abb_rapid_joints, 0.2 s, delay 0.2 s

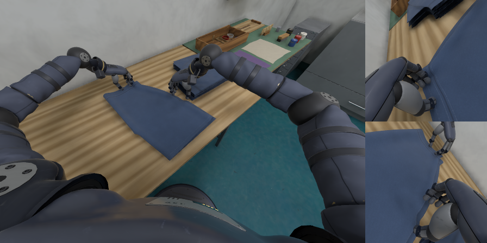R joints 79 11 -78 80 83 -61 -9, 540 115 68, 0 0 -100, 25 97 0, 54, tips 15 12 125, 21 81 126, 4 81 126, -13 81 122, -28 84 109. L joints 54 68 -53 83 94 -56 -30, 582 421 28, 4 1 -100, -82 57 -3, 28, tips 15 -25 124, 21 -68 125, 4 -68 125, -12 -69 122, -28 -71 109. Torso joints 587. Base. Head 12 56. Camera 120 15 486, 55 12 -83, 21 -98 0
T_ROB_R: MoveAbsJ [78.8,10.8,-78.3,80.2,83.0,-60.7,-9.1], vmax, fine, tool0;
T_ROB_R: g_MoveTo 53.7;
T_ROB_R: Set_thumb [14.7,12.4,124.7];
T_ROB_R: Set_index [21.1,81.2,125.6];
T_ROB_R: Set_middle [4.2,81.0,125.5];
T_ROB_R: Set_ring [-12.8,81.5,121.7];
T_ROB_R: Set_little [-27.7,84.2,109.1];
T_ROB_L: MoveAbsJ [54.1,68.4,-53.0,82.9,93.8,-56.0,-30.2], vmax, fine, tool0;
T_ROB_L: g_MoveTo 28.0;
T_ROB_L: Set_thumb [14.9,-25.1,124.3];
T_ROB_L: Set_index [20.9,-68.4,125.3];
T_ROB_L: Set_middle [3.9,-67.9,125.3];
T_ROB_L: Set_ring [-12.2,-69.1,121.8];
T_ROB_L: Set_little [-27.8,-70.5,109.4];
Set_torso [586.9];
Set_base [0.0,0.0,0.0];
Set_head [12.0,56.1];

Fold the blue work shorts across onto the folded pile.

T_ROB_R: MoveAbsJ [79.9,9.1,-80.5,82.0,73.6,-59.6,8.5], vmax, fine, tool0;
T_ROB_R: Set_thumb [14.8,13.0,124.7];
T_ROB_R: Set_index [21.1,81.0,125.6];
T_ROB_R: Set_middle [4.2,80.8,125.5];
T_ROB_R: Set_ring [-12.7,81.3,121.7];
T_ROB_R: Set_little [-27.6,84.2,109.2];
T_ROB_L: MoveAbsJ [56.1,64.4,-53.4,80.0,91.2,-57.1,-29.1], vmax, fine, tool0;
T_ROB_L: g_MoveTo 28.5;
T_ROB_L: Set_thumb [14.8,-25.3,124.3];
T_ROB_L: Set_index [20.9,-68.9,125.3];
T_ROB_L: Set_middle [3.9,-68.9,125.3];
T_ROB_L: Set_ring [-12.2,-69.2,121.8];
T_ROB_L: Set_little [-27.8,-70.6,109.4];
